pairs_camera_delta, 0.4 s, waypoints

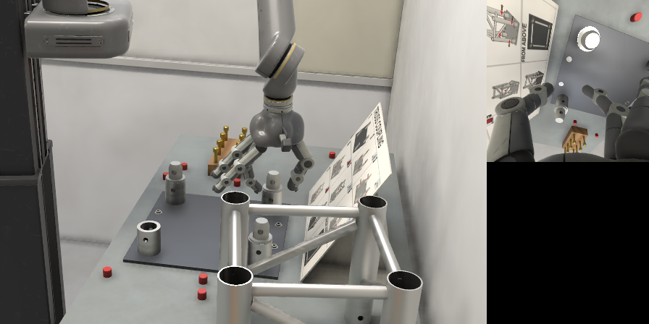R 68 44 1427, -1 88 48, -99 4 -10, 54, tips 0 -39 176, 30 125 157, 0 37 178, -30 125 157. Base. Camera 775, 4 -91 -41

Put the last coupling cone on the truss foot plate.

position x=+56 y=-62 z=+124 rotation rx=+8.4 ry=+8.2 rz=+1.3 grip=-1 thumb thumb_x=+0 thumb_y=+0 thumb_z=+0 index index_x=+0 index_y=+0 index_z=+1 middle middle_x=+0 middle_y=+0 middle_z=+0 ring ring_x=+0 ring_y=-1 ring_z=+1 | base forward=+0 left=+0 turn_left=+0.0
